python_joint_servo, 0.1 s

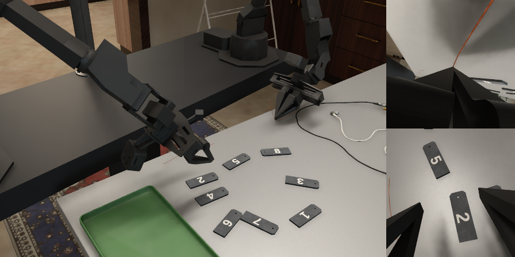R joints 43 20 109 50 24 108, 387 -85 74, 19 59 -78, 95 -30 1, 54. L joints 15 25 128 84 54 -146, 364 221 26, -2 -82 -57, 100 -2 0, 0. Camera 824 -529 535, -61 58 -54, 69 72 0
right.servo_j([0.743, 0.346, 1.909, 0.868, 0.414, 1.891])
right.gripper.move(0.054)
left.servo_j([0.259, 0.432, 2.229, 1.457, 0.936, -2.545])
left.gripper.move(0.000)

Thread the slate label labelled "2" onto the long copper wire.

right.servo_j([0.743, 0.393, 1.869, 0.870, 0.414, 1.890])
left.servo_j([0.243, 0.459, 2.232, 1.503, 0.978, -2.595])
